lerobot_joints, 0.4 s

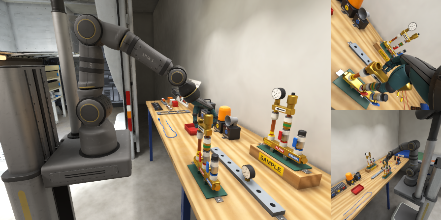R joints 11 -3 -2 126 8 19 -21, 458 -72 218, 0 -10 -99, 100 0 0, 45, tips 12 11 104, 20 68 105, 5 68 106. Torso joints 586. Base. Camera 188 -637 447, 20 94 -27, 98 -21 -1
{"j1.pos": 10.5, "j2.pos": -2.6, "j3.pos": -2.0, "j4.pos": 126.2, "j5.pos": 8.0, "j6.pos": 19.2, "j7.pos": -21.0, "grip.pos": 55, "thumb_x.pos": 12.5, "thumb_y.pos": 10.7, "thumb_z.pos": 104.2, "index_x.pos": 20.0, "index_y.pos": 67.5, "index_z.pos": 105.4, "middle_x.pos": 5.4, "middle_y.pos": 68.2, "middle_z.pos": 105.8, "t1.pos": 586.2, "forward.pos": 0.0, "left.pos": 0.0, "turn_left.pos": 0.0}

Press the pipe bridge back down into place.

{"j1.pos": 10.5, "j2.pos": -2.1, "j3.pos": -1.9, "j4.pos": 126.3, "j5.pos": 7.8, "j6.pos": 18.6, "j7.pos": -20.7, "grip.pos": 55, "thumb_x.pos": 12.1, "thumb_y.pos": 10.4, "thumb_z.pos": 104.2, "index_x.pos": 20.1, "index_y.pos": 67.3, "index_z.pos": 105.4, "middle_x.pos": 5.4, "middle_y.pos": 68.6, "middle_z.pos": 105.7, "t1.pos": 586.2, "forward.pos": 0.0, "left.pos": 0.0, "turn_left.pos": 0.0}
